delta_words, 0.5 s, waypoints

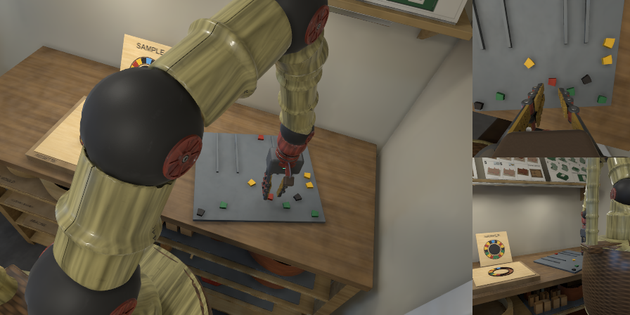R 207 815 557, -1 100 1, 100 1 3, 32. Base. Camera 1768, 9 76 64, 99 -11 0

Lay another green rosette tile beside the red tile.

R right 129 down 15 near 35 cw 8
